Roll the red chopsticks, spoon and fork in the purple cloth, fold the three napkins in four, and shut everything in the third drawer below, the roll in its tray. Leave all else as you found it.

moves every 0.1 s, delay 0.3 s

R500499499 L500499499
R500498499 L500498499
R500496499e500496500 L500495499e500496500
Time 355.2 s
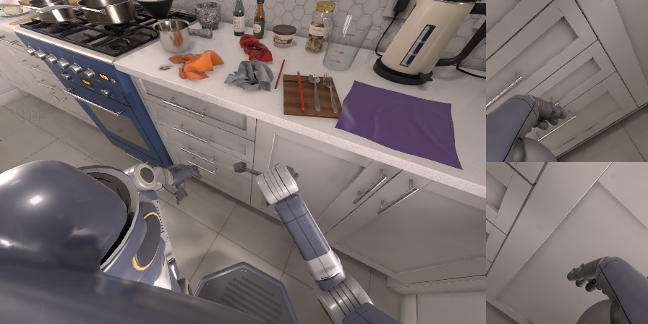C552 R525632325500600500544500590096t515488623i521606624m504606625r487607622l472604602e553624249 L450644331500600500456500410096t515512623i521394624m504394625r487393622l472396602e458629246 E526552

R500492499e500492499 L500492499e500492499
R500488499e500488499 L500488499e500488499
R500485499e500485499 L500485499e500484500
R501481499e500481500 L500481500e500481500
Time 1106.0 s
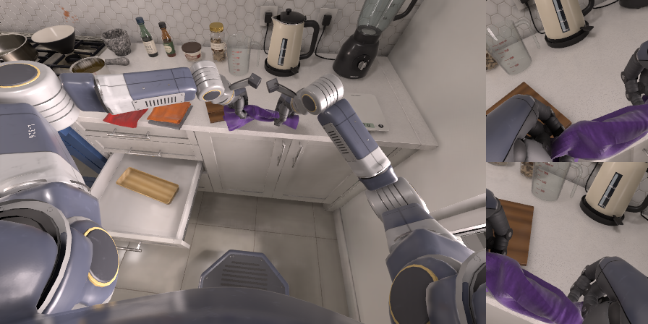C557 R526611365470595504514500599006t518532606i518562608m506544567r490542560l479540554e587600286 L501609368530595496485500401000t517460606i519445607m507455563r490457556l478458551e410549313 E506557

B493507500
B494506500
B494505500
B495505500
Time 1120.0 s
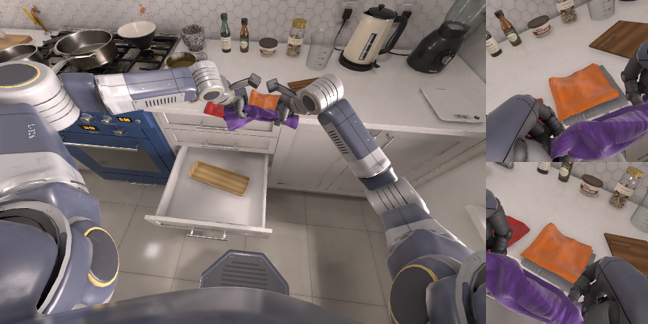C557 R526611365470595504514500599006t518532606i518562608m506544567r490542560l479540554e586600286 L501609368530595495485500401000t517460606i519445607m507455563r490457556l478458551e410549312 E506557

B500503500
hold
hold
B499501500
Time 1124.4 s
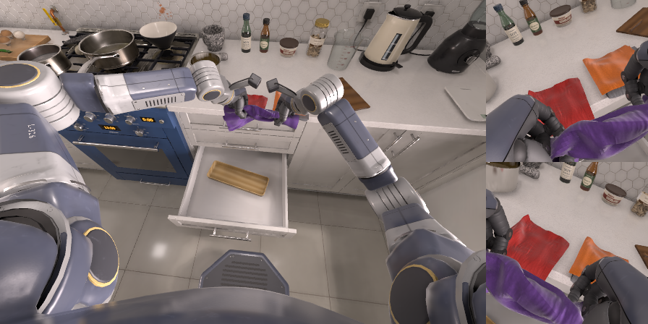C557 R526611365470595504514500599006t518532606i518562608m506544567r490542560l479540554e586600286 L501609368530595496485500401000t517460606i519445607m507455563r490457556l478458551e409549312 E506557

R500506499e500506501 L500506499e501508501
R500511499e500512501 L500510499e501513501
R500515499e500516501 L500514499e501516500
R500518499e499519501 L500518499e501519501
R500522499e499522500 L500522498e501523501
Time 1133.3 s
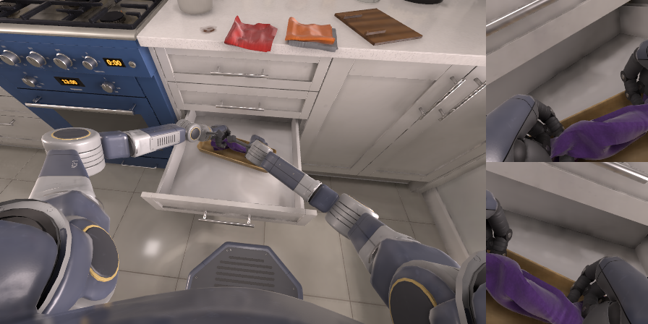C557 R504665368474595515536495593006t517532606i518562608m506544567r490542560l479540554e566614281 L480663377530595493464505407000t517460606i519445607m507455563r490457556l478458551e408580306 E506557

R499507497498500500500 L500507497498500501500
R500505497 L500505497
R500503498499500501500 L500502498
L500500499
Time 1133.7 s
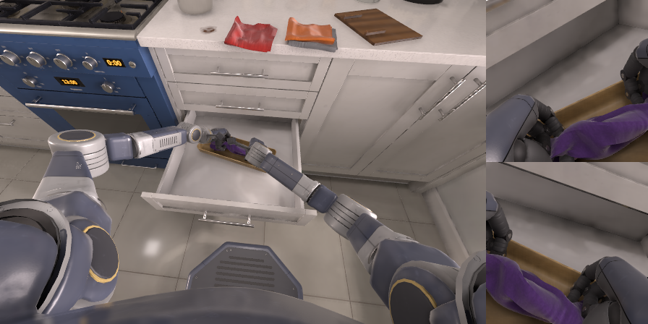C557 R504669367473596512536498593006t517532606i518562608m506544567r490542560l479540554e565614281 L480667376529595490464501407000t517460606i519445607m507455563r490457556l478458551e409581306 E506557

hold
hold
hold
hold
hold
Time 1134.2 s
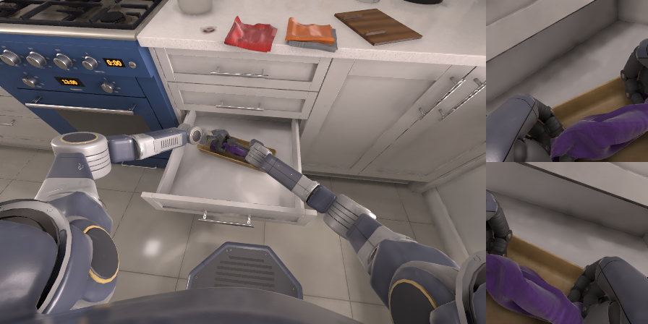C557 R504670367472596511536500593006t517532606i518562608m506544567r490542560l479540554e565614280 L480668376529595490464501407000t517460606i519445607m507455563r490457556l478458551e409582306 E506557

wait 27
R501500499 L500500499
R501501500 L501501499499500500500
R501501500 L501502500
R501502501 L501503501
R501502501 L501503500500500501500
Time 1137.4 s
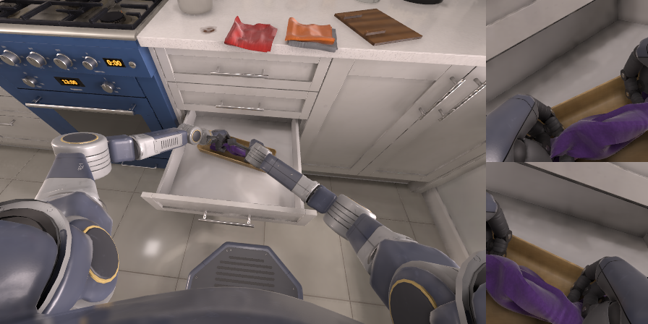C557 R504670367472595511536500593006t517532606i518562608m506544567r490542560l479540554e565614280 L480669376529595489464500407000t517460606i519445607m507455563r490457556l478458551e409582306 E506557

R501502501500499500500 L501504500
R501501501 L500504500
R501501501
R500500500500500501500 L500503499
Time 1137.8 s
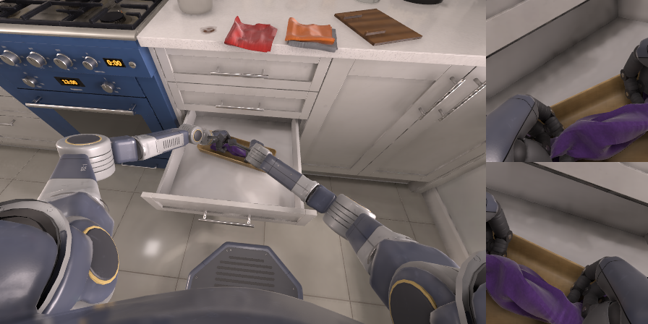C557 R504671367472596511535500594006t517532606i518562608m506544567r490542560l479540554e564614281 L480670377528595489464500407000t518460605i519445607m507455563r490457556l478458551e411584306 E506557

hold
hold
hold
hold
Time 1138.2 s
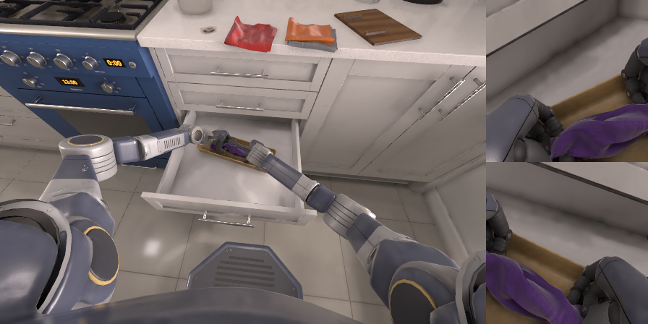C557 R504672368472595511535500594005t517532606i518561607m506544567r490542560l479540554e564614281 L480671377528595489464500407000t518460605i519445607m507454562r490457556l478458551e411585307 E506557

hold
hold
L500499499500500500500
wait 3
L500499499
hold
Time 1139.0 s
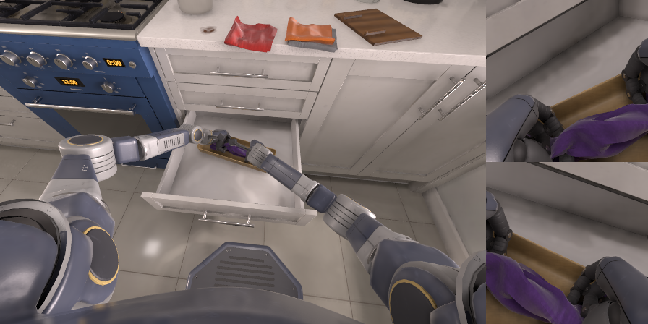C557 R504672368472595511535500594005t517532606i518561607m506544567r490542560l479540554e564614281 L480670377528595489464500407000t518460605i519445607m507455562r490457556l478458551e411584306 E506557

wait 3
Lt501496498i501504498m500501502r499500501l500500501
Lt500500499i500500499m500502506r500503503l501501503
Lt500504500i499497500m500500508r500504506l501502507
Lt500504501i499496501m500501506r500501505l500502504
Lt500504501m500500505r500500504l500501502
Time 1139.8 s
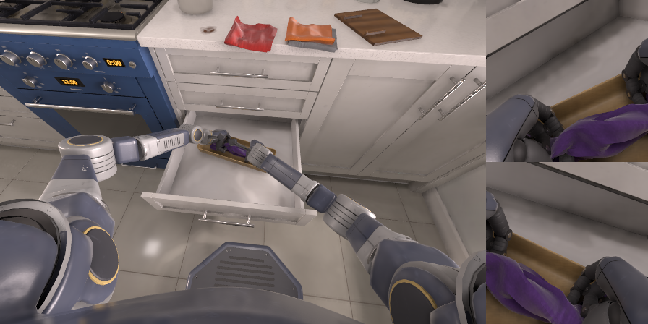C557 R504672368472595510535500594005t517532606i518561607m506544567r490542560l479540554e564614281 L480670377528595489464500407000t518460606i519445607m507455563r490457556l478458551e411584306 E506557

Li500498500m499500505r500500502l500500502
Rt500502499i500498499m500499501l500500501 Lt500505501i499495499m499500505r500500502
Rt500501500i500499500m500499504r500499503l501499502 Lt500504500m499500506r500500502
Rt500499500i500501500m500500506r500499505l501498503 Li499497498m500499507r500500502l500500502
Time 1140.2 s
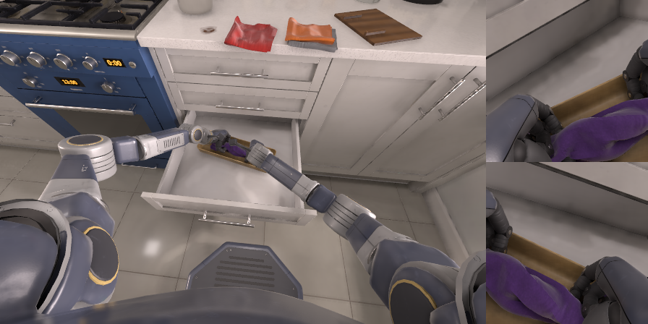C557 R504672368472595511535500594005t517532606i518561607m506544567r490542560l479540554e564614281 L480670378528595489464500407001t518465606i518440609m507456569r490460563l478461556e411584306 E506557

Rt500498500i500502500m500500506l501498503 Lt500502500i500498498m500499507r500500502
Rt500495500i499505500m500500503r500499503l500500502 Lt500503500i500497498
Rt500496500m500500502r499500502l500500502 Lt500503500
Rt500498500i500502500
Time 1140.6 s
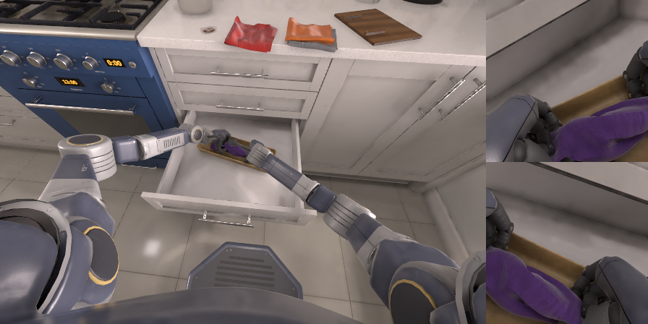C557 R504672368472595511535500594005t517532606i518562608m506543571r491541562l479539556e564614281 L480670378528595489464500407008t518468606i517435608m506457573r490460565l478460559e411584307 E506557

Rt500498500i500502500r500500501l500500501 Lt500504500i500499498
Rt500497500i500502500l500501501 Li500500498
Rt500498500 Li500501498m500500501
hold
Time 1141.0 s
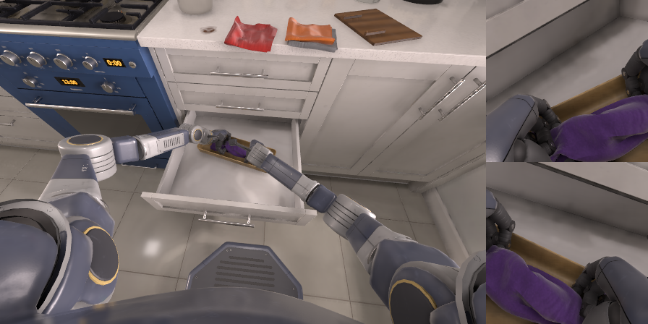C557 R504672368472595510535500594012t517528606i517566608m506543574r490540566l479538559e564614281 L480670378528595489464500407014t518472606i517430608m506456577r490460566l478460560e411584306 E506557

Rt500499501i500502500m499500500 Lt499503500i499500499m501500500
Rt499497501i499503500
Rt499497500 Lm500500499
hold
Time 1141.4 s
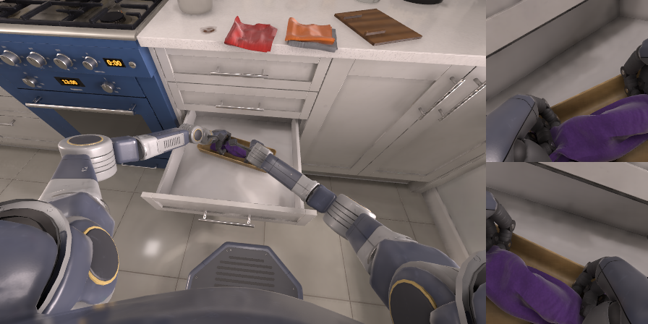C557 R504672368472595511535500594015t517525606i517568608m506544574r490540566l479539559e564614281 L480670377528595489464500407017t518475606i517429607m506456577r490460566l478460560e411584306 E506557

Ri500501500m501500500 Lt500503500i500499499m500500498
Rt500496500i500504500 Lt500504500i499497500
Rt500495500 Li499497500
Rt500495500 Li499498501
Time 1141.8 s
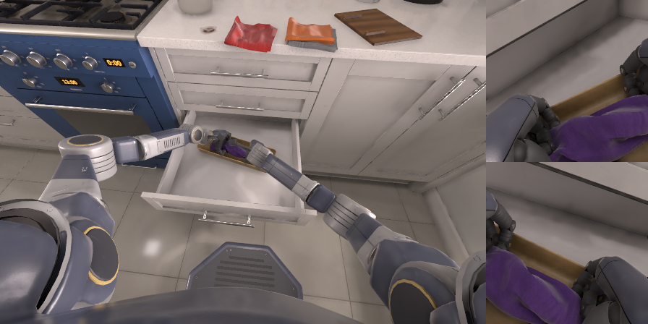C557 R504672368472595510535500594019t517523606i517571608m506543574r490540566l479539559e564614281 L480670377528595489464500407020t517477606i517428607m506456576r490460566l478460560e411584306 E506557

Rt499494501i499504500
Rt500493501 Lt499503501i499498501
Rt500492501i499506500 Lt499505501i499497501
Rt500491501i499507500 Lt499506501i499496501
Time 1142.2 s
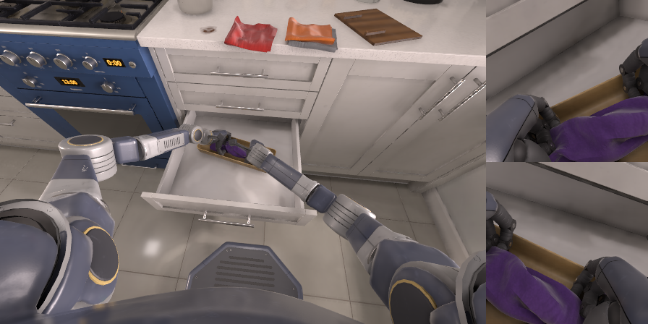C557 R504672368472595511535500594020t517522606i517572608m507544574r490540566l479539559e564614281 L480670377528595489464500407023t517479606i517426607m507456575r490460566l478460560e411585306 E506557

Rt500490500i499508500 Li499496500
Rt499489500i499509500 Lt499507500i499496500
Li499495500
Rt499488499i499509500 Lt498508500
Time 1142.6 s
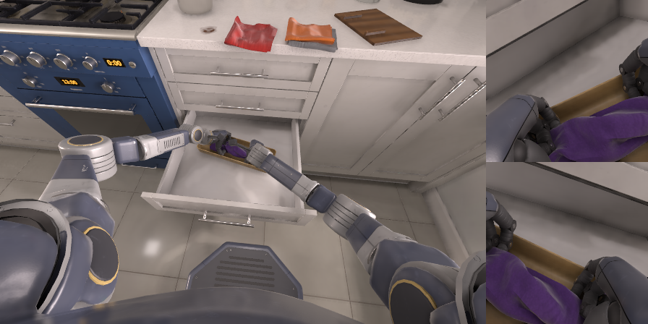C557 R504671368472595511535499594021t517522606i517572607m507544574r490540566l479539559e564614281 L480670377528595489464500407023t517479606i516426608m507456575r490460566l478460560e411585306 E506557

Rt499487499i499509501
Rt499489499i499508501 Lt499508499
R501500499t499492499i499506501 L500500498
R501499499i499505501 L500501497i499496500
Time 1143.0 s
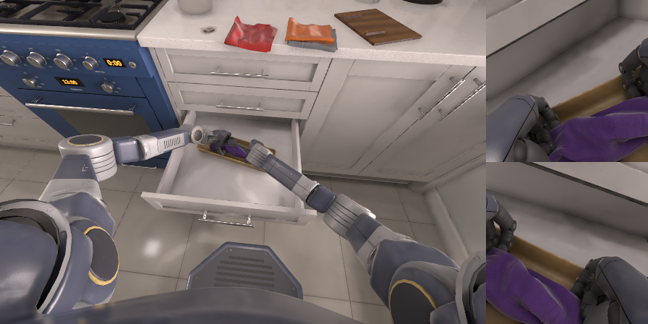C557 R504671368472595512535499594022t517521607i517573607m507544574r490540566l479539559e564614281 L480670378528595489464500407024t517480607i516426607m507456575r490460566l478460560e411584307 E506557

R501497499t499494500i500500501 L501500497t499504500i500501500
R501496499t499498500i500497500m500500498r500500498l500500499 L500499497t499500499i500503499m500500498r500500498l501500498
R500494499t500502499i501494499m500500497r500500497l501500497 L500497498t500497499i501506499m500500497r500500497
R500494500i501495499m500500497r500500498l501500498 L501495499t500496499i501506499m500500497r500500498
R500494500i500498499 L501494499t500498499i500503499r500500499
R500494499t501500500i499502501m500500501r500500501l500500501 L500495499t500501500i500498500m500500501r500500501l500500501
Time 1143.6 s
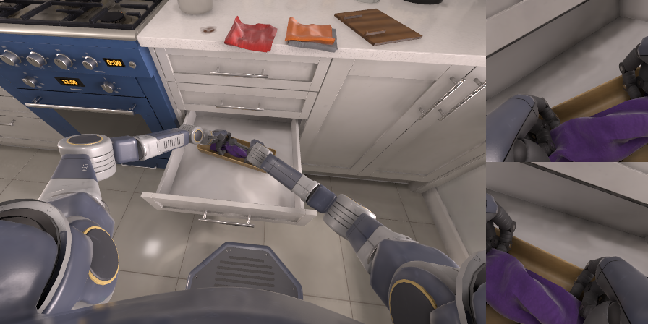C557 R504671368472595511535499594023t516520607i517572607m507544574r490540566l479539559e565614280 L480670377528595489464500407023t516480607i517427607m507456574r490460566l478460559e411584306 E506557

R500495499t500494501i499509502m500500503r500500502l500500502 L500495499t500506501i499491501m499500503r500500502
R500496499t499496501i499504501 L501495499t500504501i499495501l500500502
R500496500t499494501i499508501 L501495499t500506502i499493502
R500496500t500499500i500502500 L500496499t500502500i500498500r500500501
